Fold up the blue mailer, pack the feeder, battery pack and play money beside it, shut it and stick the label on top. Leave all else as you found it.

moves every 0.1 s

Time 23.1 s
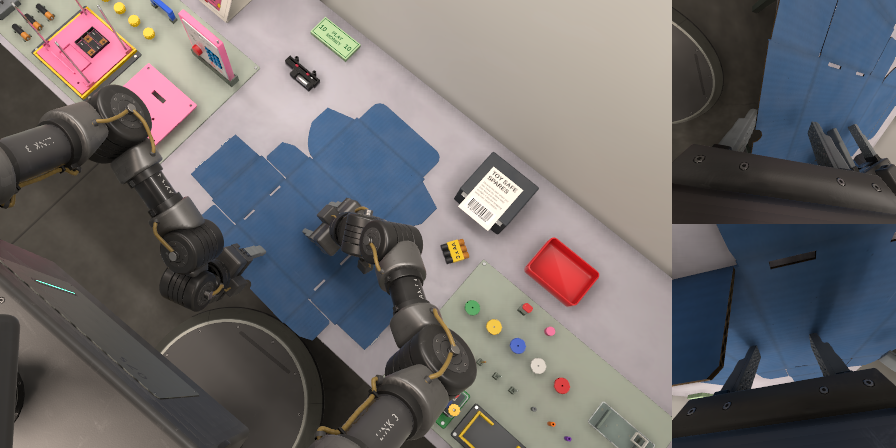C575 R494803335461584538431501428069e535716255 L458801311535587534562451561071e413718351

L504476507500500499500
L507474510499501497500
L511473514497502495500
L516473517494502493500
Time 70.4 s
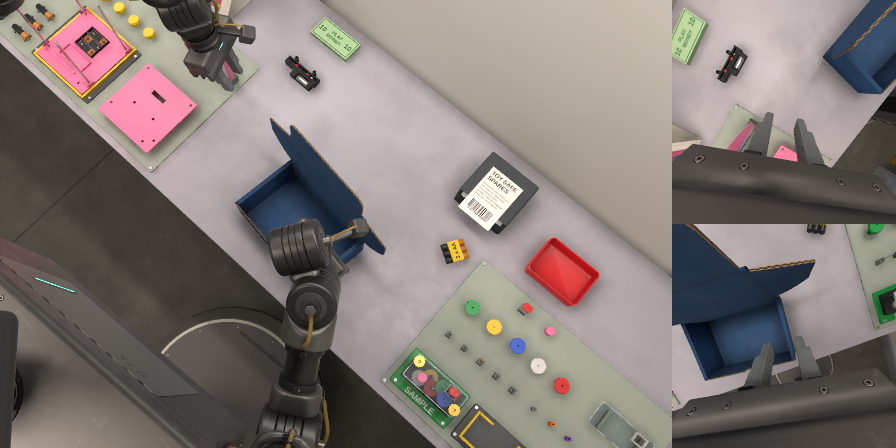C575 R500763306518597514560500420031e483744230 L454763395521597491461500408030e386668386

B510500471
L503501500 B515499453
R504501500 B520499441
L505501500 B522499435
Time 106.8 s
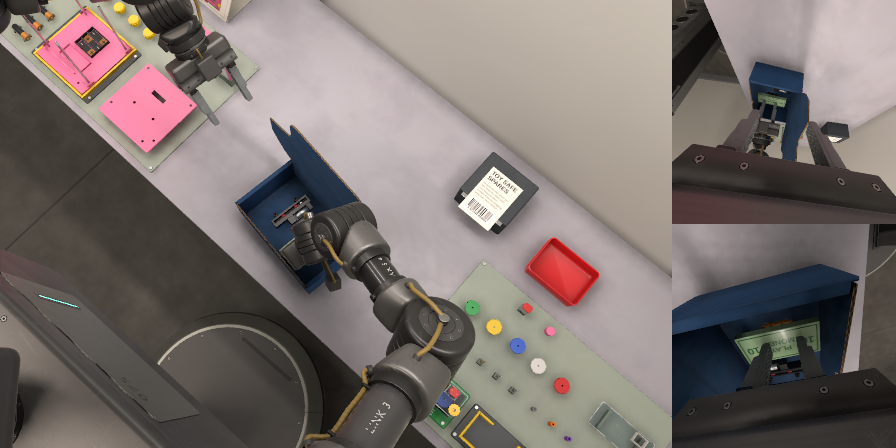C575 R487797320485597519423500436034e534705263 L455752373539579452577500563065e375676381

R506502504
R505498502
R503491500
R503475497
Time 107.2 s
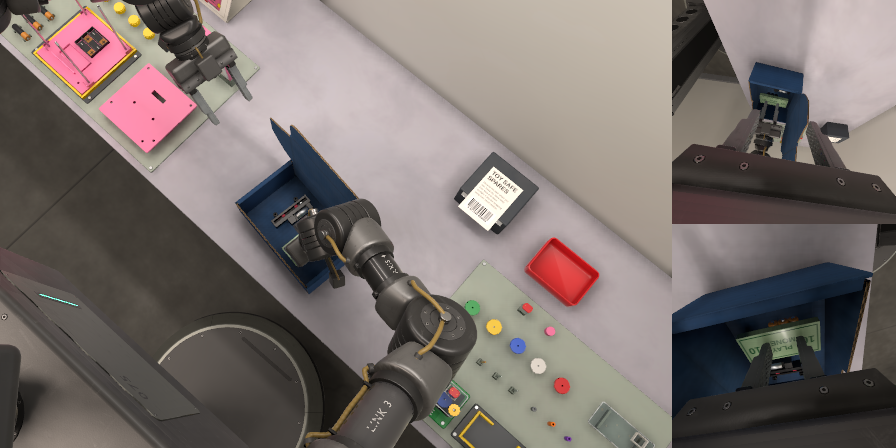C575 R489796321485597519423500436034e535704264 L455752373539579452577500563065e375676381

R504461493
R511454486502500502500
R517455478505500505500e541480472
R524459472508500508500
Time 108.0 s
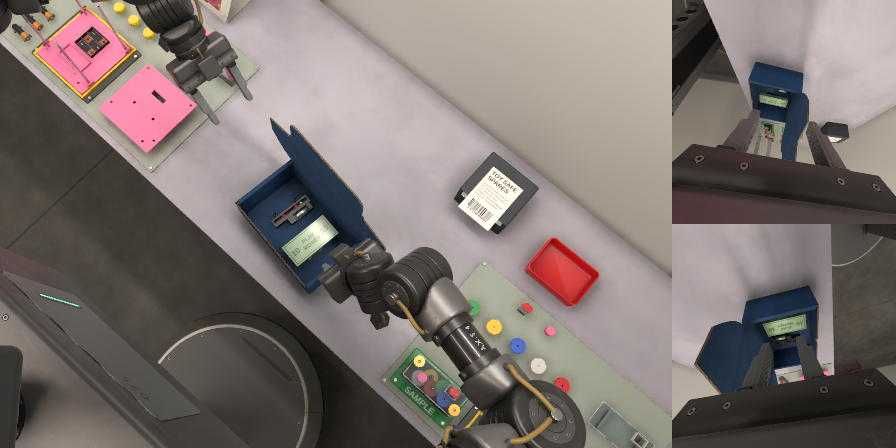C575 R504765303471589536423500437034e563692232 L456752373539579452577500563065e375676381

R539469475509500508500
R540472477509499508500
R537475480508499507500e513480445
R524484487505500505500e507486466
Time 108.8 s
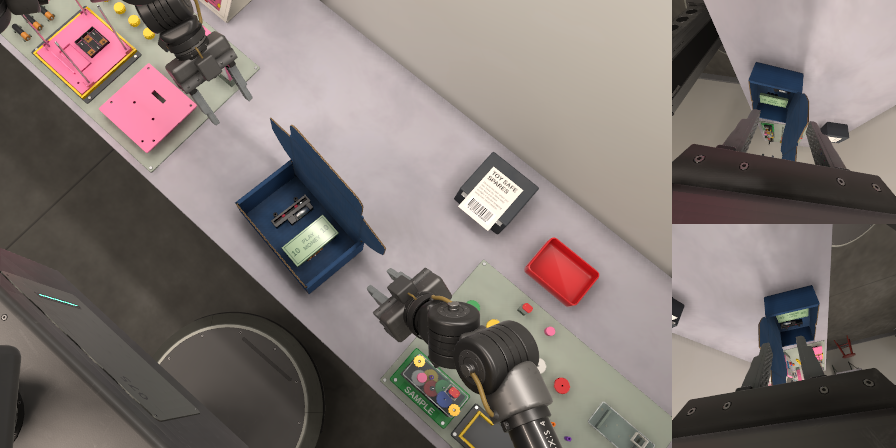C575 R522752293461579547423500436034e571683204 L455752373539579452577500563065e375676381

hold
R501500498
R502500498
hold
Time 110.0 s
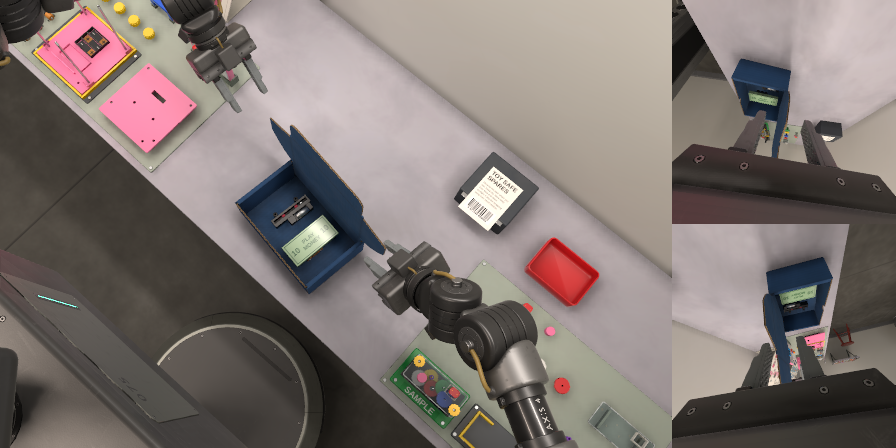C575 R520749308455571554423500436034e570685210 L466755380540578451578500563050e387677381

R480509553508501507500 L542518520499500499500
R474520544507500505500e482526534 L541521508499500499500
R473524535505500504500 L533521492
R478521528504501503500 L522519482
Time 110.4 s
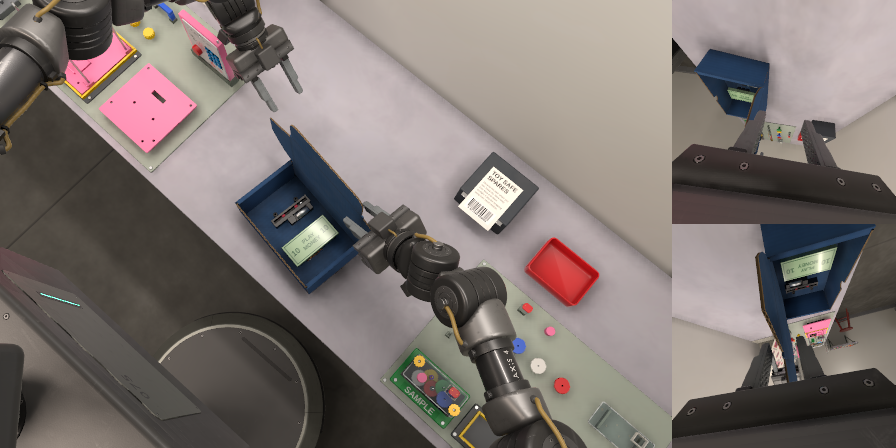C575 R511757325451563560423500437034e564695224 L480763382540577450578500563050e412679376

R486513516 L510513485
R493505506 L503506493
R499501500
hold
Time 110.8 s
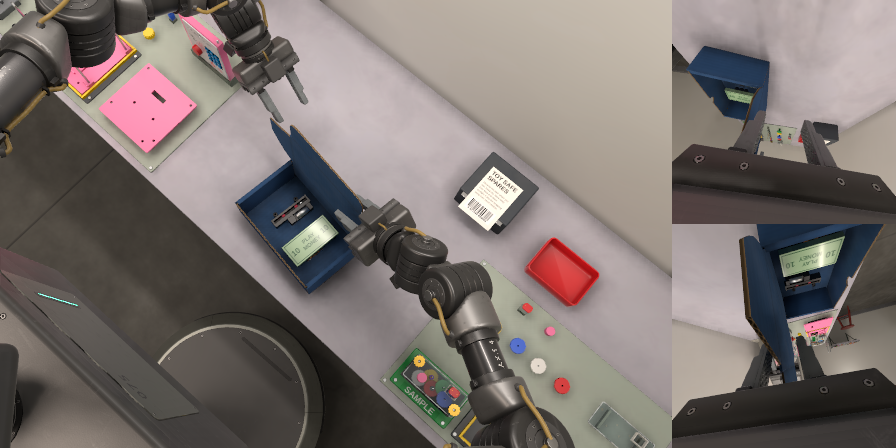C575 R508759328451562561422500437034e561699228 L482765379540577450578500563050e413682374

hold
hold
hold
hold
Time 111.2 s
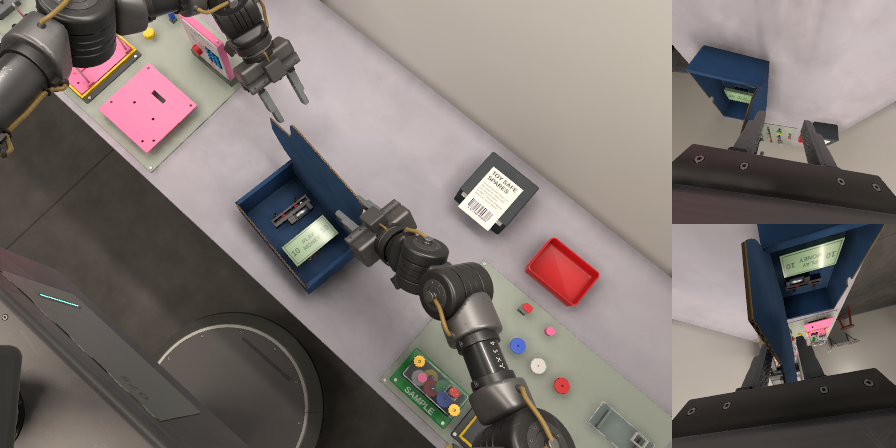C575 R508759328451562561422500437034e561699228 L482765379540577450578500563050e413682374

R500499501
hold
hold
hold
hold
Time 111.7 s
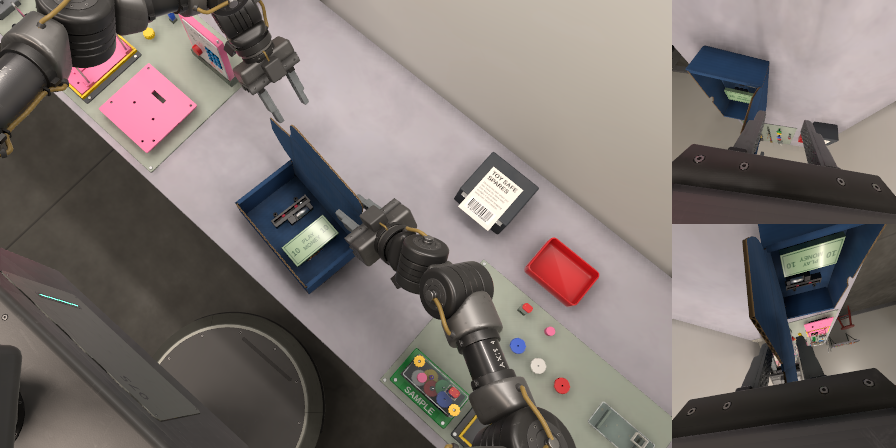C575 R509759328451562561422500437034e561699228 L482765379540577450578500563050e413682374

R499500500500500500466
hold
hold
hold
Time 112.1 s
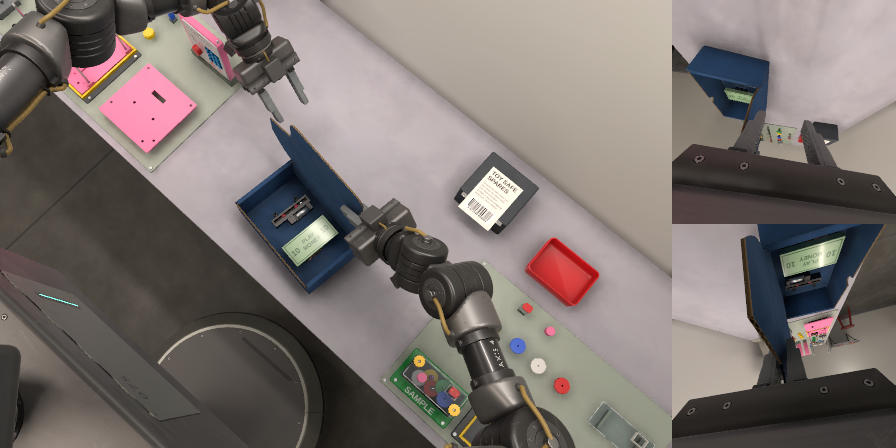C575 R508759328451562561422500437003e561699228 L482765379540577450578500563050e413682374

hold
hold
L495500494498500499500
L487501485496500497500
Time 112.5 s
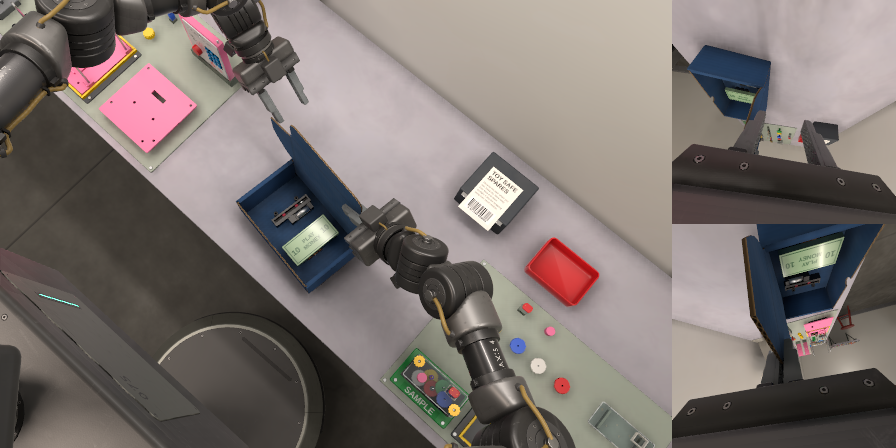C575 R508759328451562561422500437003e561699228 L482765378541576450578500563050e412683375

L483501476494500494500
L487501470492500493500
L495502466490500492500
L504502465489500491500
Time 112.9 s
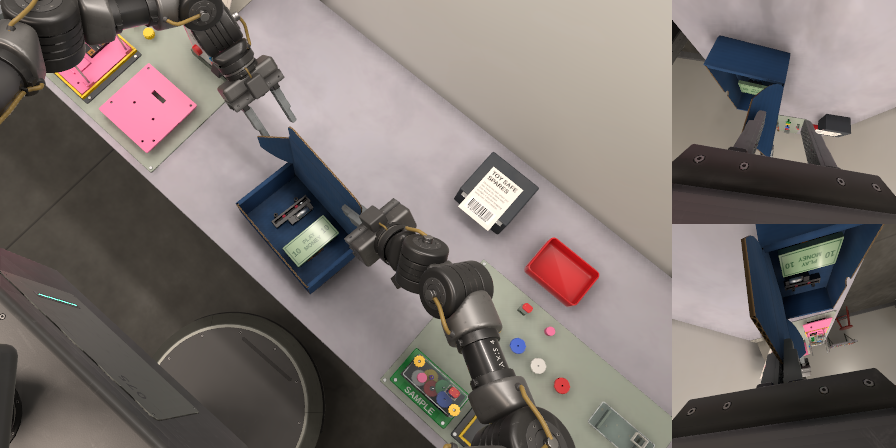C575 R508759328450562561423500436003e561699228 L476766368547567442578500563050e398689376

L511502466491500492500
L517502469494500495500
L522502474
L527500481499500499500
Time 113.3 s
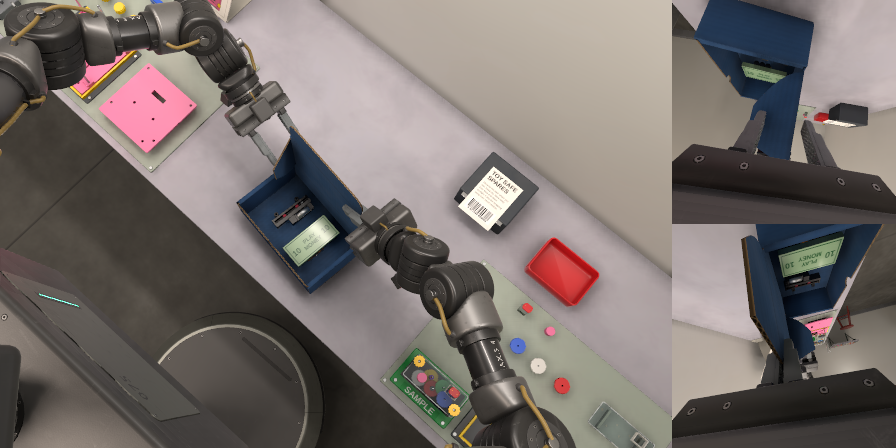C575 R509759328450562561422500437003e561699228 L482767355551558436578500563051e397696372

L524499488
hold
L504500499
R499500500
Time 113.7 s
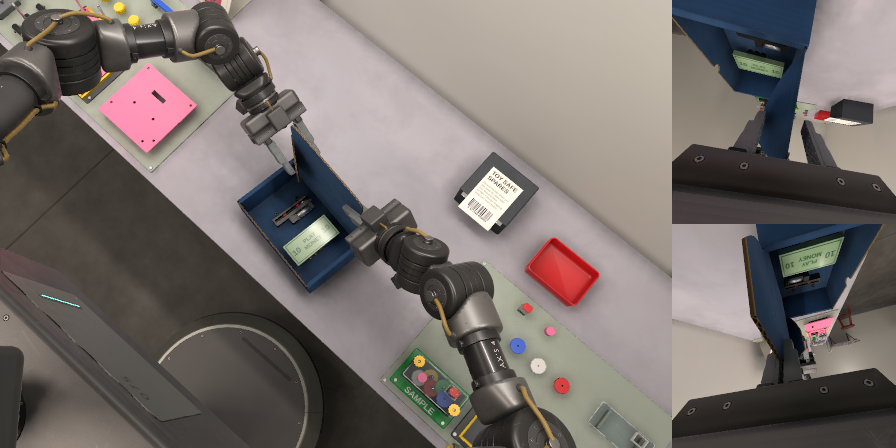C575 R509759328451562561422500437003e561699228 L488767352551557436578500563051e401697371

hold
R499500500500499500540 L500500500500500500460
R500500500500499500540 L500500500500500500460
R500500500500499500540 L500500500500500500460
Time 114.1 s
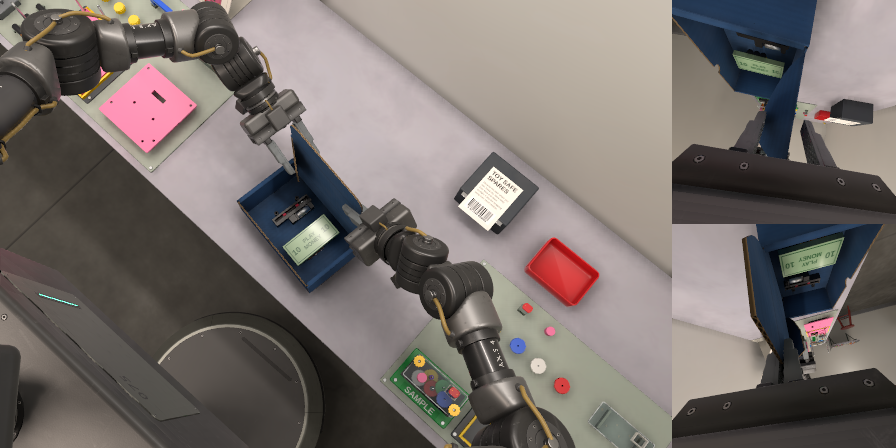C575 R509759328451561561422500437009e561699228 L488767352551557436578500563042e402697371

R500500500500500500540 L500500500500500500460
R500500500500500500526 L500500500500500500490
L500500500500500500493
R500500499
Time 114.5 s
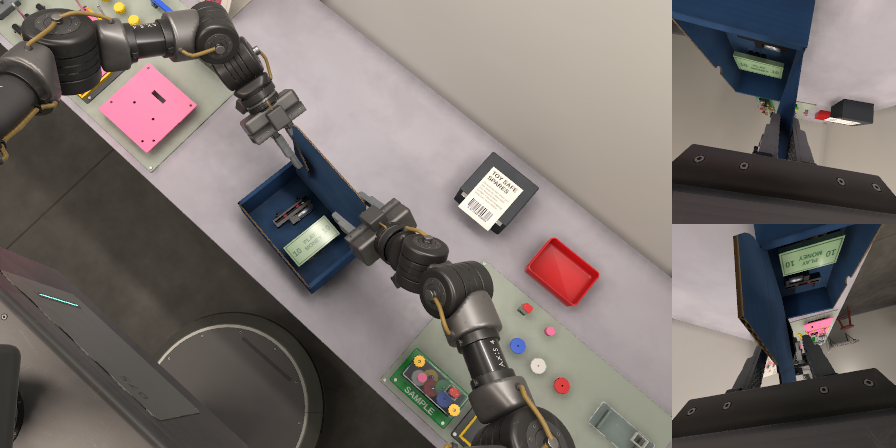C575 R509759328450562561422500437050e561699228 L488767352551557436578500563019e402697371

L500500500500499500482
hold
L500500500500500500500
R502499498 L500500500
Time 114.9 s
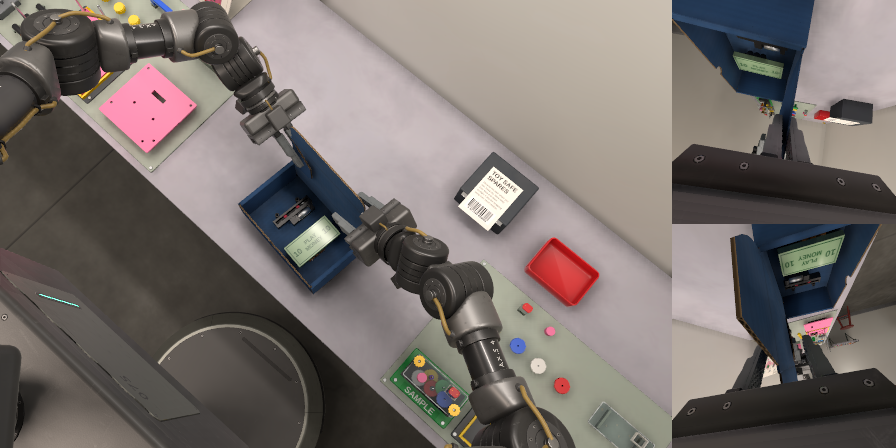C575 R508759328450561561422500437050e561699228 L488767352552557436578500563007e402697371

R512495486498500498500 L500500500500501500500
R524489472496500496500 L500500500500502500500
R533485461495500495500 L500500499500503500500
R537485458494500495500
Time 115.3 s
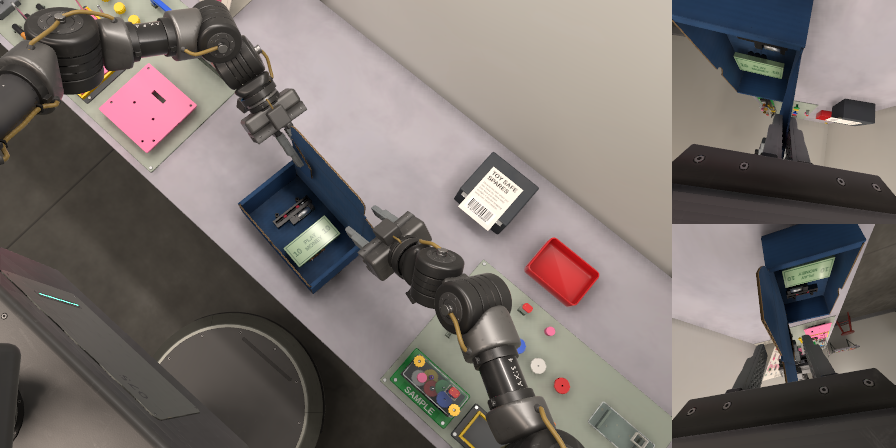C575 R516755319453566559422501437050e566693220 L488767352550557435579500561007e403696371

R542493467493500495500e516473477 L499500499500502500500
R544503482493500494500
R535520503494500495500
R520531518495500497500
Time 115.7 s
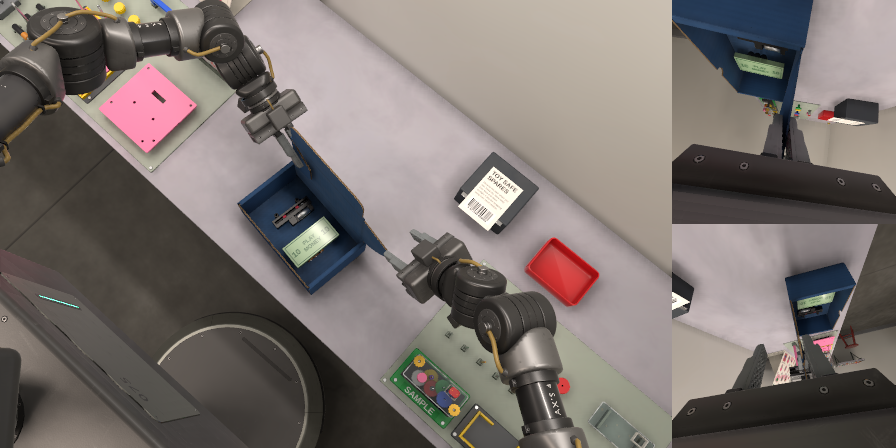C575 R532756310459574553422501437050e570686215 L488767352549557434580500560007e404696371

R499530517
R483521506501500500500
R471511496505500503500
R465504493509500507500
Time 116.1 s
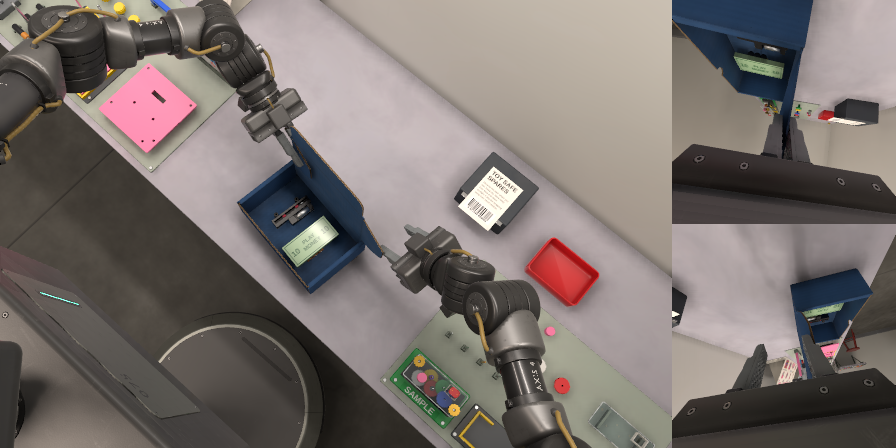C575 R528766314458574553422501437050e566692220 L488767352549557434580500560007e404696371

R463502499511500509500
R463502509511500510500
R465502519509500508500 L502500500
R470501525507500505500e487516516
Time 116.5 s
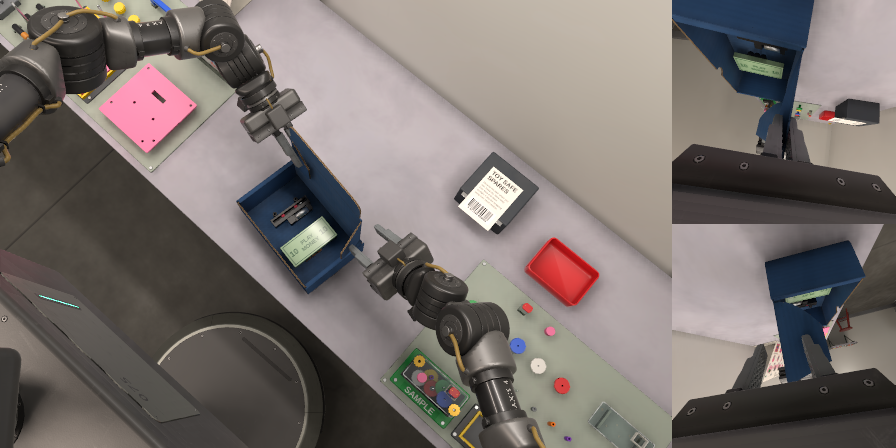C575 R514766316450560562422500437050e562701216 L487767352549557434581500559007e405695371

R478501530
R486500532
R494500522
hold
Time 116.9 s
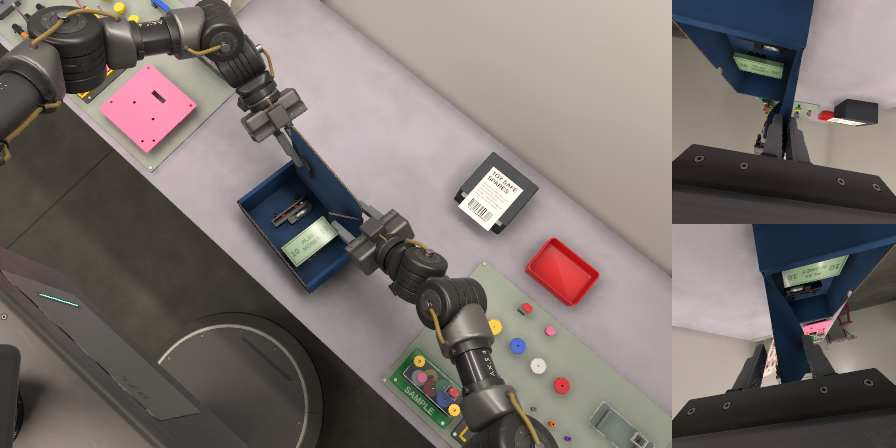C575 R508767327448557564423501437050e558704226 L488767353549557434580500560007e404695371

hold
hold
hold
R500499500500500501460
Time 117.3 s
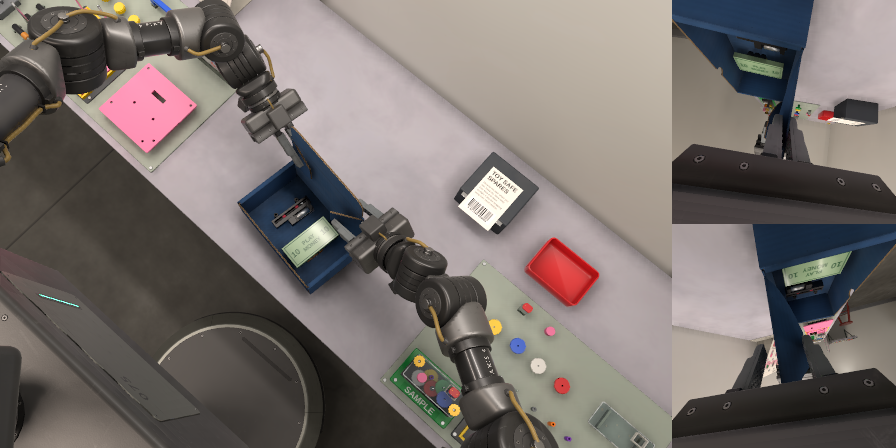C575 R508767327449558564423501437050e558704226 L488767352549557434580500560007e404696371

R500499501500500501460
R500500501500500500460
R500500500500501499460
R501500499500501500470
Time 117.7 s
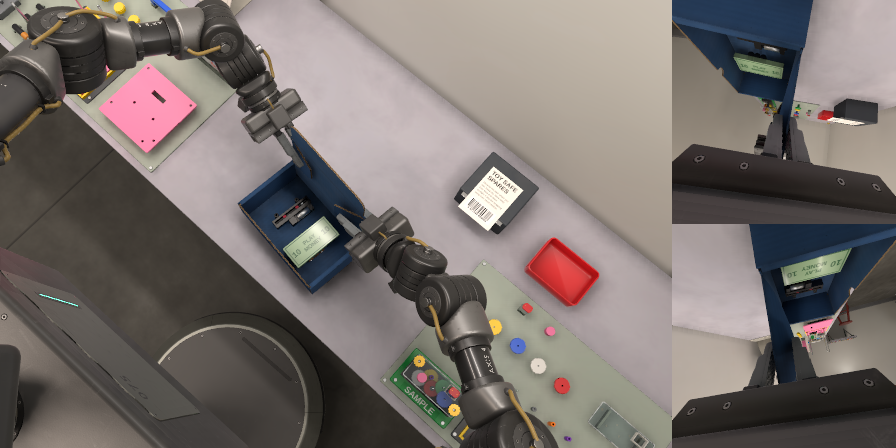C575 R508767328449557564422501437016e558704226 L488767352549557434580500560007e404696371

hold
R501500500500500500500
hold
hold
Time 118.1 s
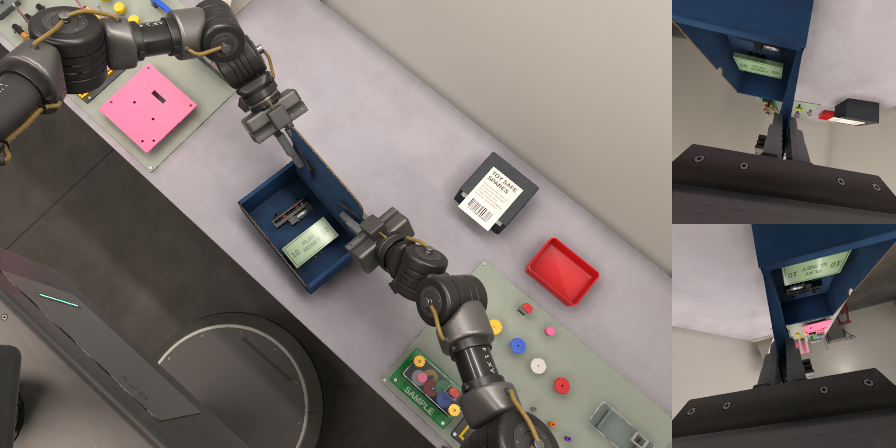C575 R508767328448557563423500436008e558704227 L488767352549557434580500560007e405696371

hold
L499500500500500500540
L499500500500500501540
L499500500500500501540
L500500500500500500540
